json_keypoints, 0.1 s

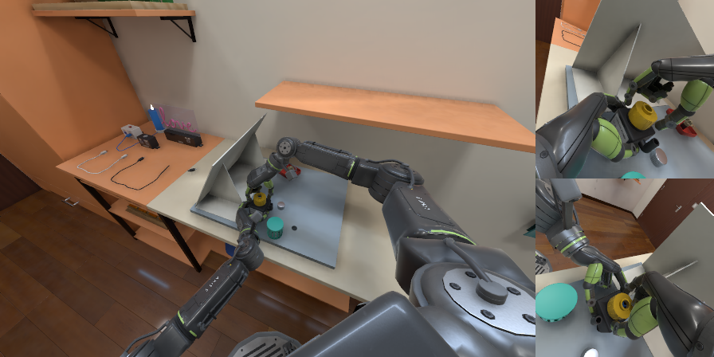R 521 -198 102, -1 -1 -100, 25 97 -1, 37, tips 15 11 124, 15 82 125, 6 43 74, -10 41 65, -22 39 59. L 508 -186 56, 48 -77 -42, -85 -53 0, 60, tips 15 -10 124, 24 -86 125, 6 -85 126, -10 -43 56, -22 -42 51. Base. Head -25 42. Camera 98 -38 608, 67 -31 -67, -42 -91 0
{"right": {"points": [521.5, -197.4, 221.9, 513.7, -225.8, 102.2, 527.9, -171.1, 101.7], "thumb": [15.2, 11.4, 124.3], "index": [15.3, 82.5, 125.4], "middle": [6.4, 43.4, 74.2], "ring": [-9.9, 40.7, 65.1], "little": [-21.6, 38.8, 59.4]}, "left": {"points": [450.7, -93.3, 106.1, 473.6, -207.1, 55.8, 542.0, -164.8, 55.4], "thumb": [15.4, -10.4, 124.4], "index": [24.2, -86.3, 125.3], "middle": [6.0, -85.3, 125.6], "ring": [-10.3, -43.0, 55.9], "little": [-22.2, -41.7, 50.6]}, "base": [0.0, 0.0, 0.000], "head": [-0.432, 0.736]}

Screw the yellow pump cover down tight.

{"right": {"points": [521.3, -195.7, 221.5, 526.8, -224.4, 101.8, 515.2, -169.1, 101.3], "thumb": [15.2, 11.7, 124.3], "index": [15.6, 83.0, 125.4], "middle": [5.7, 43.5, 74.3], "ring": [-10.0, 40.4, 65.3], "little": [-20.6, 39.0, 59.6]}, "left": {"points": [451.1, -93.4, 106.0, 480.1, -203.5, 55.8, 535.9, -168.9, 55.3], "thumb": [20.0, -56.8, 110.5], "index": [22.3, -61.3, 122.1], "middle": [5.6, -60.8, 119.3], "ring": [-10.6, -42.5, 55.7], "little": [-21.9, -41.7, 50.5]}}
